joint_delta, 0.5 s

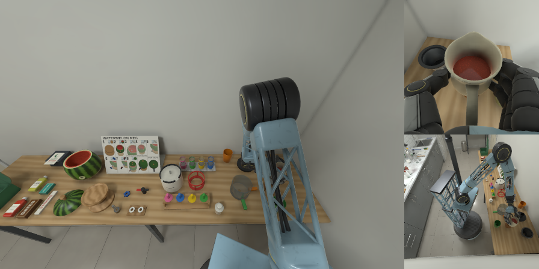R joints -37 41 -20 125 101 -42 68, 646 -27 181, 36 -72 -59, -89 -45 1, 82, tips 0 -54 176, 30 42 177, 0 52 178, -30 47 178. Torso joints 574. Base. Head 22 41. Camera 18 235 933, 70 28 -66, 37 -93 0

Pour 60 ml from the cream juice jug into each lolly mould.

R438460505594230522638485t500530495i500488498m500480498r500483498 B500500500
